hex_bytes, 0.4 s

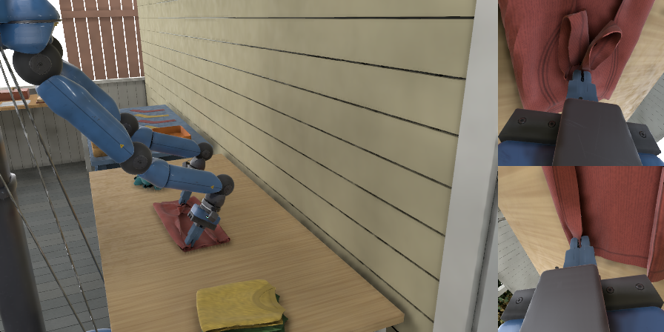R -220 729 1340, -53 82 -21, 76 57 31, 4. L -289 719 1656, -42 89 -17, -82 -46 -34, 2. Base. Camera 753, -1 33 95, 100 3 0

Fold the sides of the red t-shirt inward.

8037FC7E075C7E8811BF78008047E386F7FE7FFBDA800800800
